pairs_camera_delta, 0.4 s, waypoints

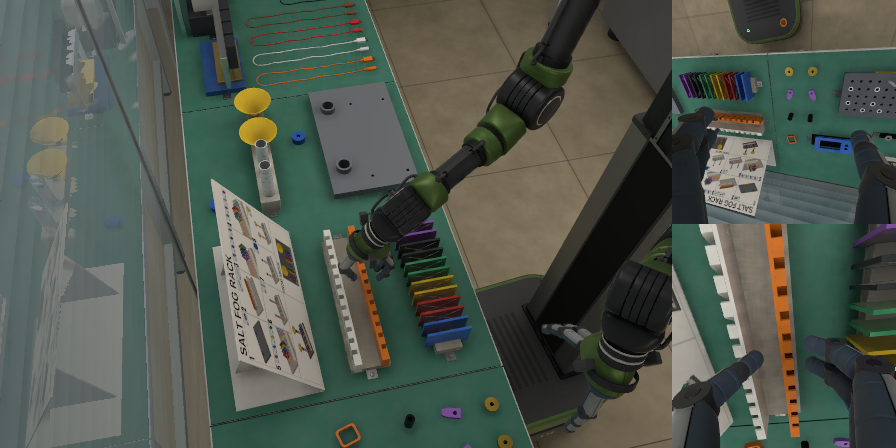R 67 110 1368, 0 56 83, 98 -16 11, 39, tips 0 -29 146, 12 28 147, -12 28 147. L 356 237 959, -18 36 92, 5 93 -35, 126, tips 0 75 145, 12 -74 147, -12 -74 147. Base. Camera 1299, 0 -56 -83

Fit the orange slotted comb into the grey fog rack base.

R: position x=+1 y=+12 z=+18 rotation rx=+0.0 ry=-0.3 rz=-0.3 grip=+1 thumb thumb_x=+0 thumb_y=+0 thumb_z=+0 index index_x=+0 index_y=+0 index_z=+0 middle middle_x=+0 middle_y=+0 middle_z=+0 | L: position x=+0 y=+0 z=+0 rotation rx=+0.0 ry=-0.1 rz=+0.0 | base forward=+0 left=+0 turn_left=+0.0
